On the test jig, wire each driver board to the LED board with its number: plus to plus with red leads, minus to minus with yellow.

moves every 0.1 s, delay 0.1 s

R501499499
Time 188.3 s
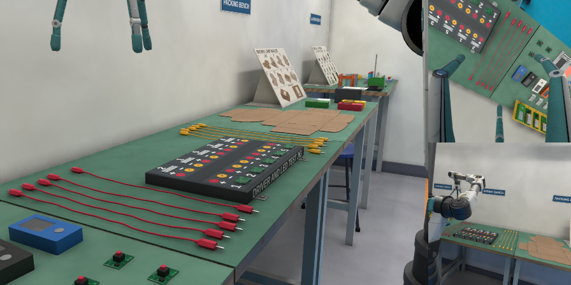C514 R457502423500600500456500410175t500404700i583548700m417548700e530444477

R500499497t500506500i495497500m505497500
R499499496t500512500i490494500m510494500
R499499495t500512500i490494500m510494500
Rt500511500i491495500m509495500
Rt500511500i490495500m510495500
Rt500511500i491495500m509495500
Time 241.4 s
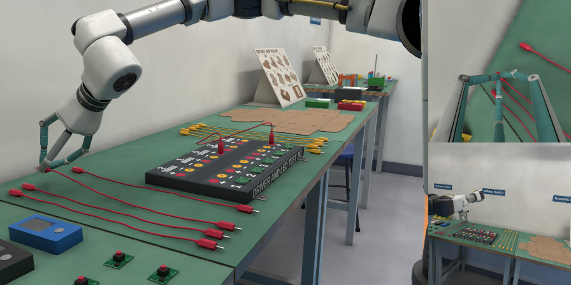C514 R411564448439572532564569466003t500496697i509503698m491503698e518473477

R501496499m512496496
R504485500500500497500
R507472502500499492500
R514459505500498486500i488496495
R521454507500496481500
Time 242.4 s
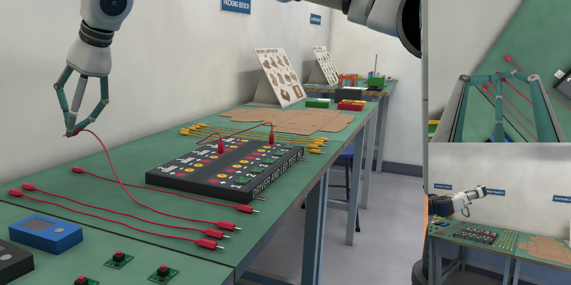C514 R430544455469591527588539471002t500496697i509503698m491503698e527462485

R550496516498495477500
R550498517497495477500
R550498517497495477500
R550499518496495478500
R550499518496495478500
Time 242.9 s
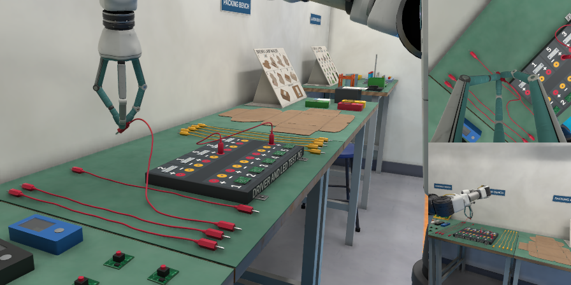C514 R457543463503598521598501479002t500496697i509503698m491503698e533463492

R550499518495495478500e510505512
R550499518495495477500
R550500517495496477500
R550500517494496478500e509505510
R550501517494495478500e511501509
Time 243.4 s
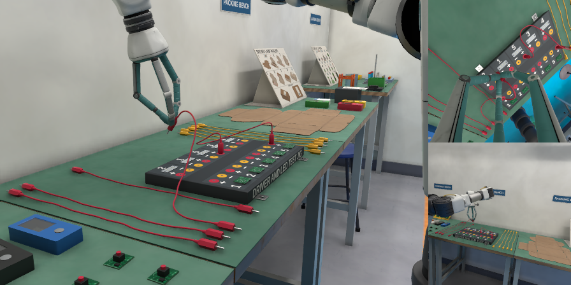C514 R480543470532594514595470487002t500496697i509503698m491503698e538465497

R550500518493495478500e512500509
R551502517493496478500e509498507
R550506517493496478500m512497495e509504508
R547514516493496479500i488497495e507512509
R541521514492497481500
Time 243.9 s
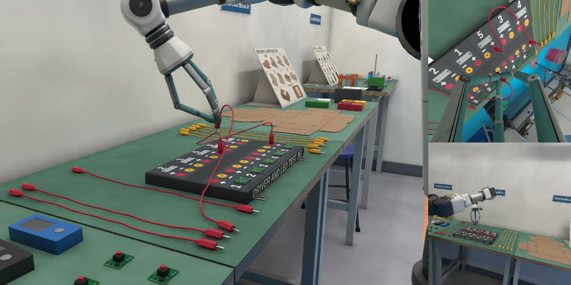C514 R504544478560579508580440498002t500496697i509503698m491503698e543465501

R529530510494498485500
R516532505496499490500
R507527500499499495500
R503519498
R500510499
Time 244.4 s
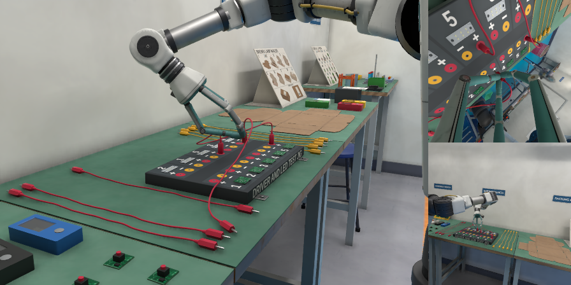C514 R515556481573568504568427505002t500496697i509503698m491503698e542475503

R500504499
hold
hold
hold
R504500499i487497496m513497496
R508500500500500501500t500503498
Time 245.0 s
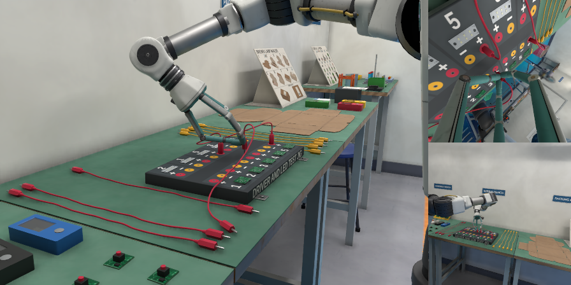C514 R515558481573568504568427505002t500496697i509503698m491503698e542475503

R510501500
R509501500
R506502499
R503503499i488497496
R501504499m512497496
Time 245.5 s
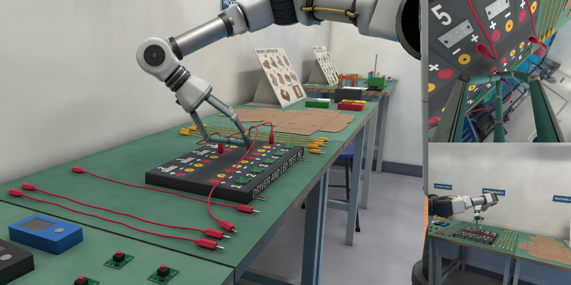C514 R518559481573569504568427505002t500497696i509503698m491503698e545475505

R501504499
R500504499
R500504499
R500503499
hold
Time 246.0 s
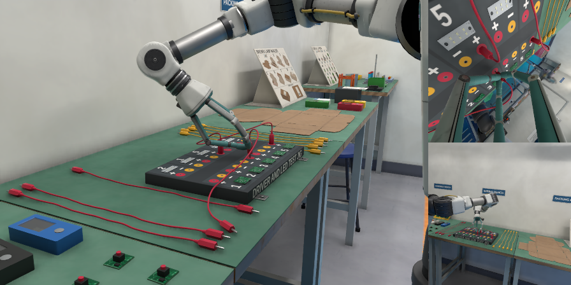C514 R518561482573568504568427505002t500497696i509503698m491503698e544477505

Ri488495495m511495495
hold
hold
R501502499t500505499i486494495m514494495
R500503498i485494494m515494494
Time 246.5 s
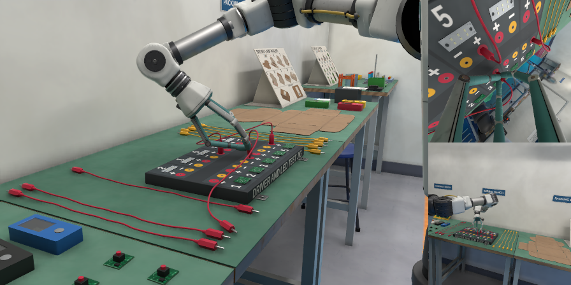C514 R518562482573568504568427505002t500497696i509503698m491503698e544477505

R500505499t500505498
R500504499i485493494
R501503499
Rt500503499m516493494
hold
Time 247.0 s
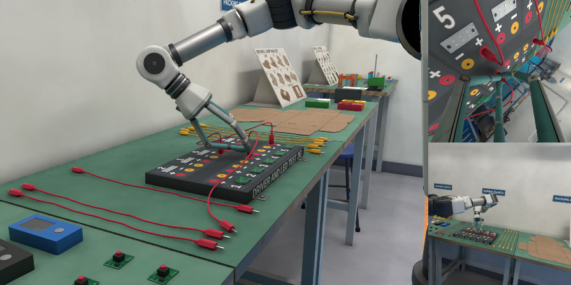C514 R518563481573568504568427505001t500498696i509504698m491504698e543478504

Ri484493493
hold
Ri488495495m512495495
R501500499t500501500i496498499m504498499
R502498499t500499500i501500500m499500500
R502497499t500498500i501501500m499501500
R503496499501500501500t500498500i502501500m498501500
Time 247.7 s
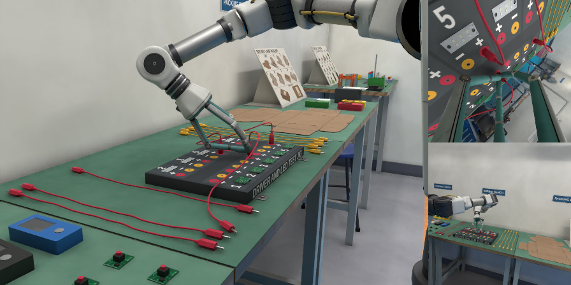C514 R518563481573568504568427505003t500497696i510504699m490504698e544477505

R504495499500500507500t500497500i502502500m498502500
R505495499499500513500t500497500i503502500m497502500e525487513
R507494499499500519500
R508494499499500522500i501500500
R508495499498500523500
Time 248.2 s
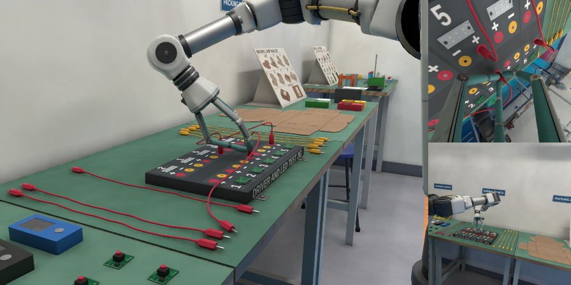C514 R519562482560580504579440506011t500494696i513506698m487506698e556472510

R508495499498500523500
R508496499498500523500m501500500
R508496499498500523500
R508496499498500523500
R508496499498501523500t500492503i499501501m500501501
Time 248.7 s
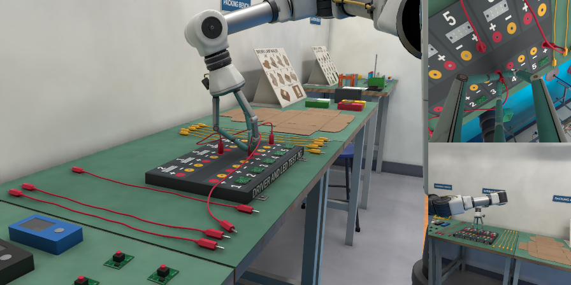C514 R520562482528596502596472507011t500493696i513506698m487506698e581472518

R508497500498501521500i497500501m503500501
R508497499499500519500t500494503
R505498499499500512500t500498501i496498500m504498500
Ri496498500m504498500
R500499499500500501500i495498500m500501500
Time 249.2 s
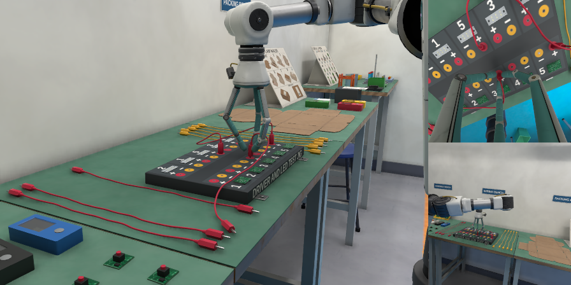C514 R522561482500600500600500507013t500485700i510505700m489506700e601476520

Rt500508497i491495496m509495496
R500499498t500522492i474485487m527485487
R499499498t500533485i460477474m542477475
R499501498t500534483i456476471m545475471
R499502499
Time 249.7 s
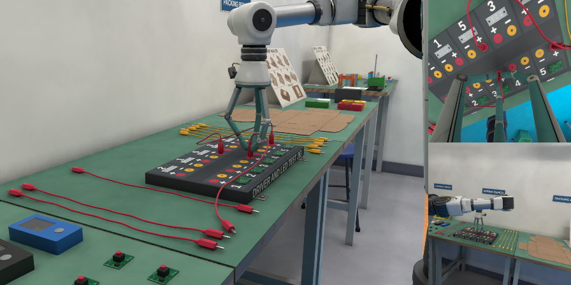C514 R521562482500600500600500507006t500491697i507504699m491505699e600476520

R500505499
R500507499m544474472
R500509500t500531485
R500510500e501501501
R500510500
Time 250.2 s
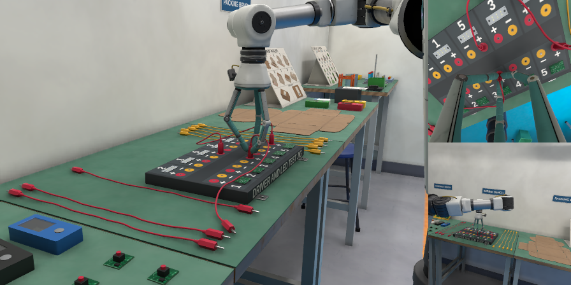C514 R521563482500600500600500507005t500492696i507504698m491505698e600477520

R500511500
R500511500
hold
hold
R501505499t500526489i462478478m538477478
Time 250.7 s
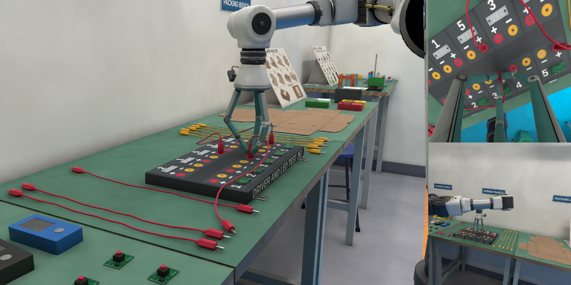C514 R521563482500600500600500507005t500492696i507505698m492505698e600476520

R501501499t500523491i466480482m534480482
R501497499t500521492i469482484m531481484
R501495498t500519493i471483485m529483485
R501495498t500518493i473484486m528484486
Rt500518493i474485487m527485487
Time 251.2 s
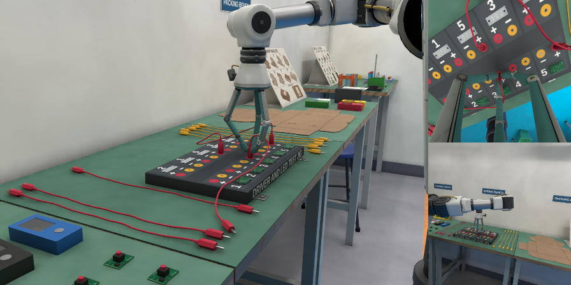C514 R521563482500600500600500507006t500490697i507504699m491505699e600476520

R500496498t500517494i475486488m526485488
Rm525486488
Rt500516494i476486488
hold
Ri476487488
Rt500514495i479488490m522487490
R500498498t500505498i490495495m511494495
Rt500495501i503502499m498501499
R500497498t500492502i508505501m494504501
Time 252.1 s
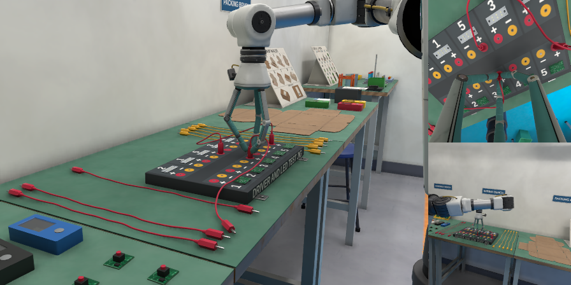C514 R521562482500600500600500507008t500490698i508505699m491505699e600476520

R500491499t500492502i508505501m493504501
R501482499
R500471497499497500500t500499500i501501500m498501500
R499463493497493499500
R497465487495487498500
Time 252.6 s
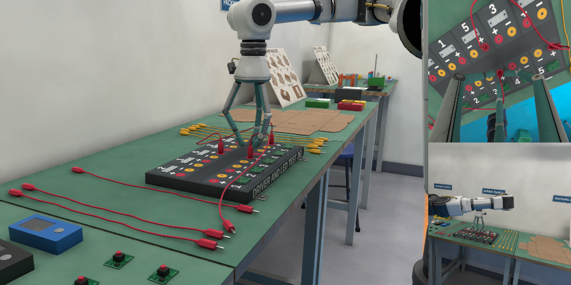C514 R521555481499600499600501509025t500482700i516510700m484509700e601474520

R495472481494483497500e489489498
R493482475493480498500
R492490472492480498500
R492496470491479499500
R492500470491479499500
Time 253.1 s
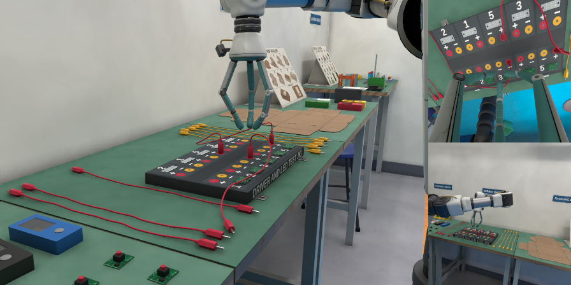C514 R519546471504599490593500536024t500482699i516509700m484509700e593470519

R492503470490479500500
R492505470490480500500
R492505470490480501500
R492505470490480502500e481503499
R492505470490480502500e483505498
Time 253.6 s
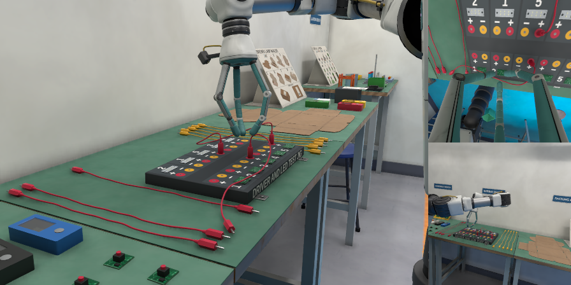C514 R515548458510597477577507563024t500482699i516509700m484509700e583472519

R492505470490480502500e481507498
R492505470490481503500e481511498
R492506470489481503500e482511498
R492505470489481504500
R493506470489481504500
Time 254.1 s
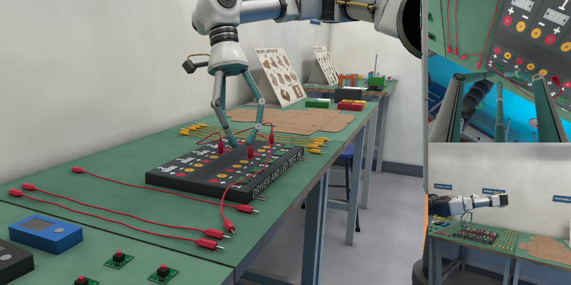C514 R511550444515593466554521581024t500482699i516509700m484509700e573475517

R492505470489481505500
R492505470488481506500
R492505470488482506500
R492506470488482506500
R492506470488483506500
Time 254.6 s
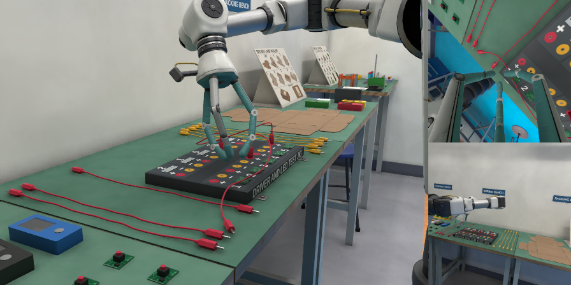C514 R508553430520587455526540588024t500482699i516509700m484509700e564482515

R492506470487483507500e483517494
R493506470487483508500
R493507470487483508500
R493509470487483508500
R493510471487484508500
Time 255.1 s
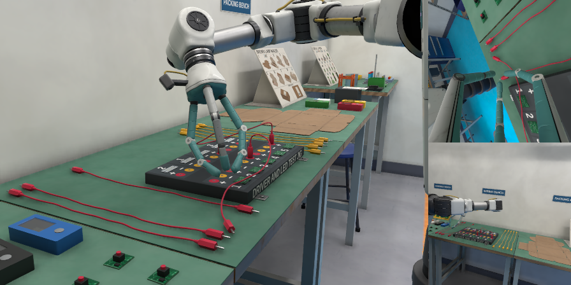C514 R504555416524580445497558582024t500482699i516509700m484509700e555490512

R494514472487485509500
R496518474488486509500
R499521479491489507500
R501520485494494504500
R502515491
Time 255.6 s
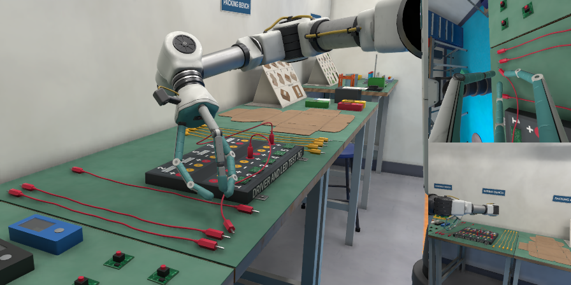C514 R502563405528572437473569567024t500482699i516509700m484509700e549501508

hold
hold
hold
R504502497501504500500e506498504
R507504495501508501500e512499507
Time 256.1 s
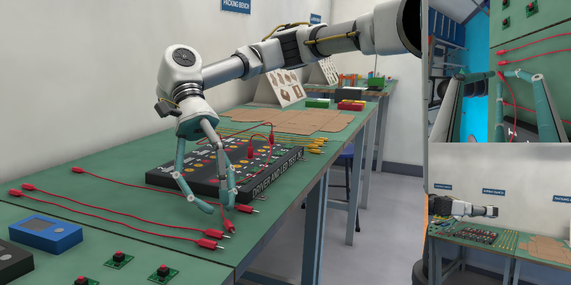C514 R502566404528571436472570566024t500482699i516509700m484509700e550503508

R510507493500511501500e518501510
R510509493500512500500
R508511495500509500500
R504510496
R502509497
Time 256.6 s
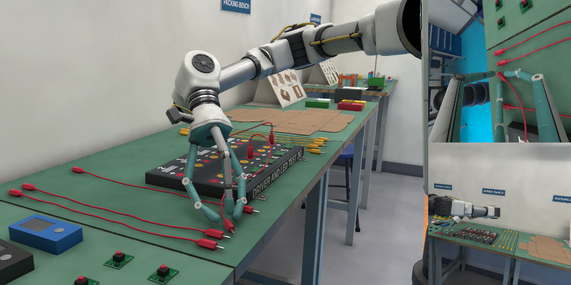C514 R505570401517572433482569570024t500482699i516509700m484509700e556504511

R501507498t500503500i497498500m503498500
R501505499t500505500i496497500m505498500
R501505499t500505500i496499500m504499500
Rt500505500i495500500m504500500
Rt500505500i495500501m500503501
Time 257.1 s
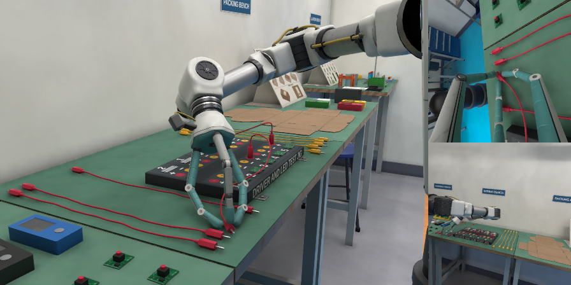C514 R505572401517572432482570569014t500487699i513504699m487504699e556505511

Rt500501500i499503501m501503501
R501501498t500504498i495500498m507500498
R501496498t500508496i490498496m512497496
R501489498t500511496i486496495m515495495
R501482498t500508497i486495495
R501479499t500505499
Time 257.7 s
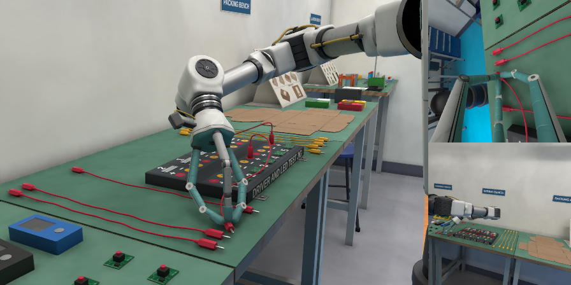C514 R505569401517572433482569570003t500496697i509502698m491502698e556504511

R501481499t500504499m512496496
R500485499
R501491499
hold
R501498499
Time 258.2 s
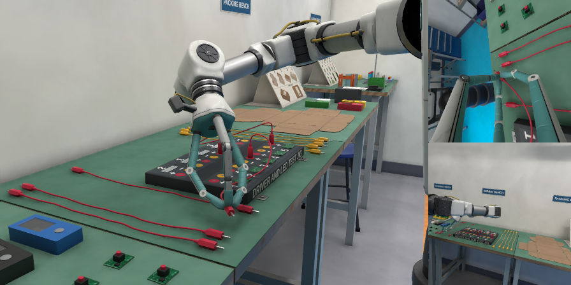C514 R505564401517572433482569570002t500496697i509502698m491502698e556501512

hold
R500499498
R500497499
R502487501503500500500
R504473505507500501500e503475504
R508459512513500503500e505458505
R512452520518500505500i487496496e508449504
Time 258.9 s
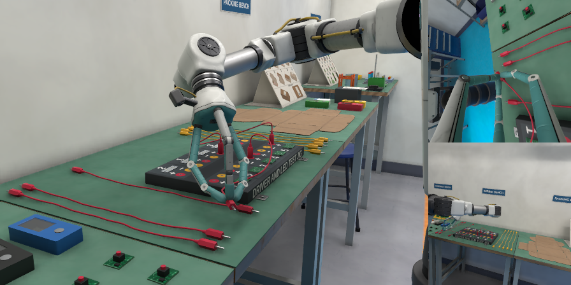C514 R506558403516575436481566573002t500496697i509502698m491502698e556493512

R518455530521500505500e517448506
R522464539522500505500e525454507
R526477546522500505500m513496495e532463508
R527488549522499505500
R527494550522499504500
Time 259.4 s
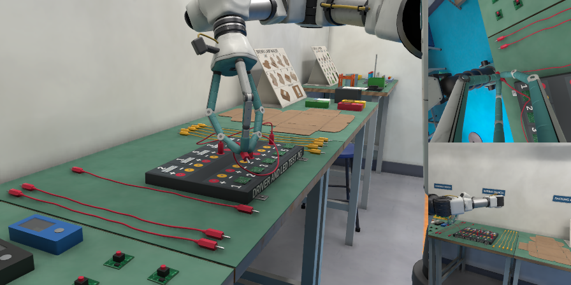C514 R515544421509593463477538590002t500496697i509502698m491502698e567474515

R527497551522500504500
R528498551522500505500i487497495e538487506
R528499551522500505500e539488506
R528498550523499505500t500503499e536492505
R527498550523500505500e536498505
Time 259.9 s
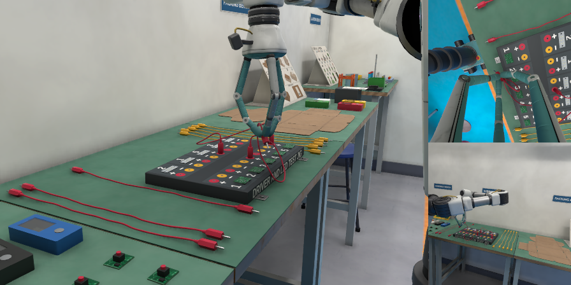C514 R527543447502600496475504597002t500496697i509503698m491502698e583468518

R527499550523500505500e537502505
R525500551522500505500e538505503
R518500552522500505500
R507500551522500505500
R486501546523500505500m514497495
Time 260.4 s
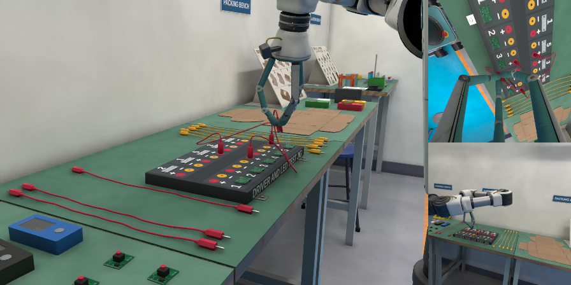C514 R537543472494595530476470592002t500496697i509503698m491502698e598470519

R467501538523500505500
R452503527523500505500e446486492
R446505520522500505500e437486488
R449514513521500505500e433484483
R456523510519500505500e436489480
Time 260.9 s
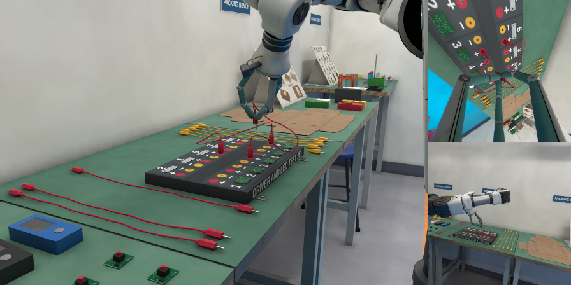C514 R520544490488579560480439577002t500496697i509503698m491503698e575464515

R471530506514499504500
R485531503508499503500
R496526501
R500519500501500501500
hold
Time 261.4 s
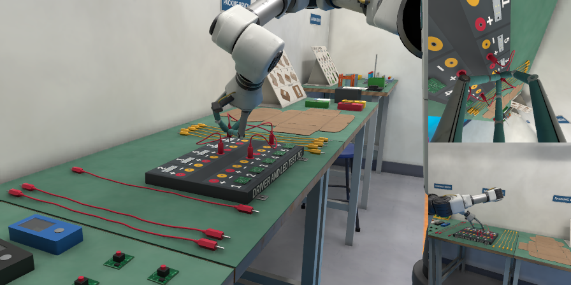C514 R510556494485568572482427566002t500496697i509503698m491503698e559467511

R501503498i487497495
hold
hold
R500500502500500501500
R499502506500500502500
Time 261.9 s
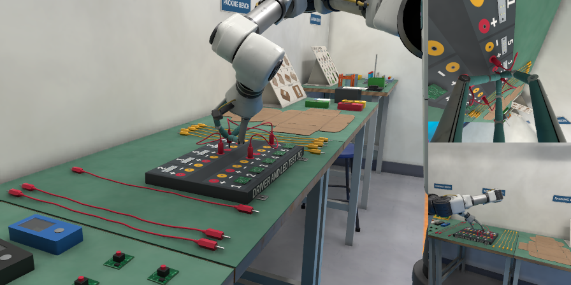C514 R510558494484568572483426565002t500496697i509503698m491503698e559468511

R499502508
R499502507499500502500
R499502504
R500503501500500501500
R500504499
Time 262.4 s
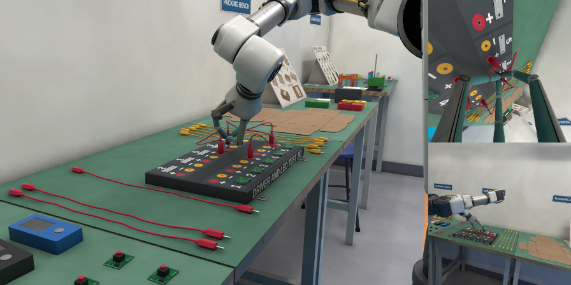C514 R509560497483568571485426566002t500496697i509503698m491503698e562469512

R500504498
R500504498i486498495
R501504499
R501503499t500505498i487494495m513495495
Rt500504499i487494495
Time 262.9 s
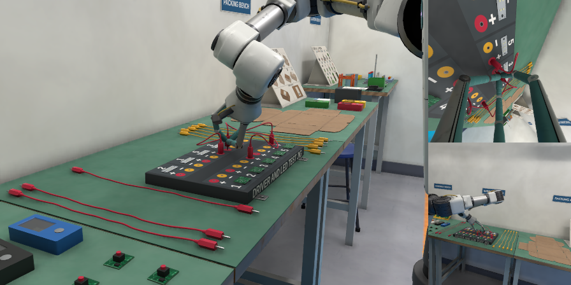C514 R509562497483567572485426566002t500497696i509503698m491503698e561470512

hold
hold
R500502498t500506498i484492494m516493494
R500504498i483492493m517492493
R501505498t500507497
R501504499
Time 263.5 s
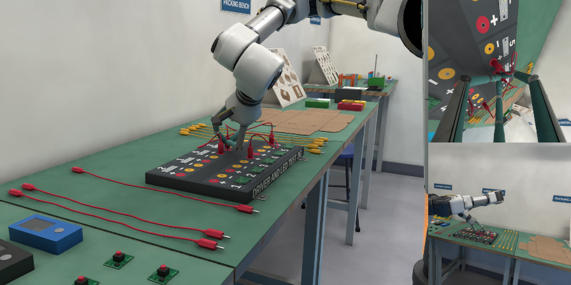C514 R509563497483567572485426566001t500498696i509504699m491504698e560471512

R501503499t500506498
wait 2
Ri483491493
hold
Rm517491493
R501500500t500500499i488494496m512494496
R501498500t500491502i498499499m502500499
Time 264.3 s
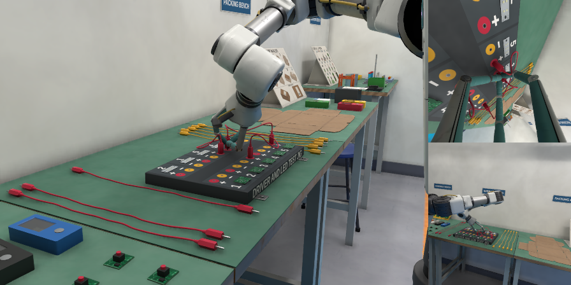C514 R509563497483567572485426565001t500499696i509504699m491504699e560471512

R501497501t500485504i505503501m495504501
R500497501499500500500t500487503i506505501m494505501
R500496502494500498500i506505501m494505501
R499495503487500497500i503503500m498502500
R499494504481500495500i501500500
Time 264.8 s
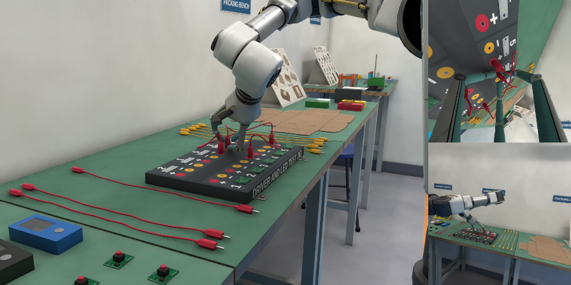C514 R509562498484572567483431570022t500484699i515509700m485509699e566470514

R499494505478500495500i499499500m501499500
R498494506477500495500
R498495506477500495500
R498495506477500495500
R498496506478499494500
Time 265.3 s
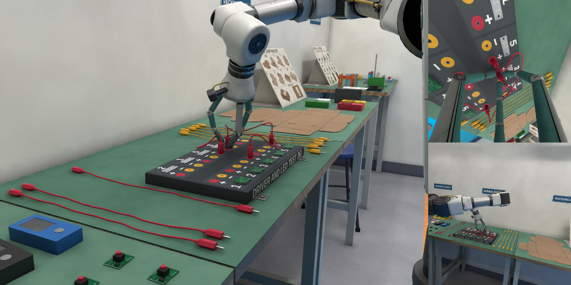C514 R509562499491592538479461590020t500484699i514508700m486508699e586472519

R498496507478499494500
R498497506478500494500t500503500i497499500m502499500
R498497506479500495500t500505500i495498500m504498500
R499498505481500496500i495497500m504498500
R499498503487500497500t500505500i496497500m504498500e505503501
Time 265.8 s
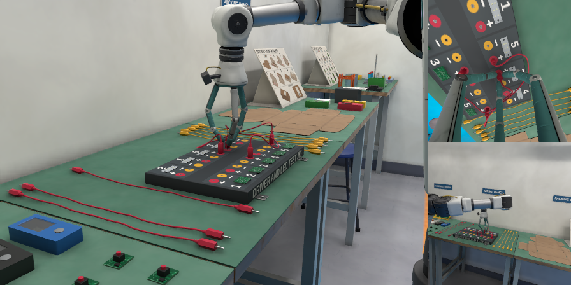C514 R508562500499600505477495597012t500488699i510506700m489506699e594477520

Rt500505500i496497500m504498500
Rt500500499i499500500m504497500
Rt500513494i483490492m517490492
Rt500526488i467481481m532482482
R501499498t500527489i466480481m532482482
